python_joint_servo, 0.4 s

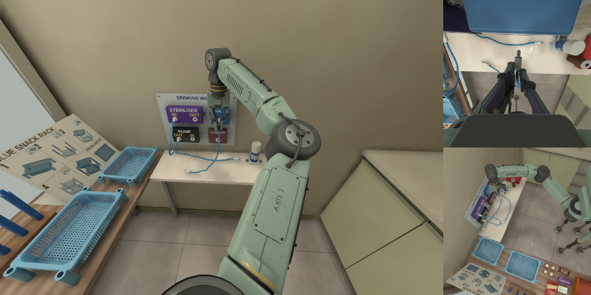R joints 52 107 -74 68 100 -109 37, 794 -171 237, 2 0 -100, -30 -95 0, 9. Torso joints 524. Base. Head -16 38. Camera 239 -24 562, 76 -22 -62, -28 -96 0
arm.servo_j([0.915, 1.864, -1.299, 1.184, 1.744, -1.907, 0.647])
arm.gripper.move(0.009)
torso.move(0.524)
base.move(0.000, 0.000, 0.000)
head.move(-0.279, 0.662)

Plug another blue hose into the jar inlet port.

arm.servo_j([0.914, 1.864, -1.299, 1.180, 1.743, -1.907, 0.644])
arm.gripper.move(0.000)
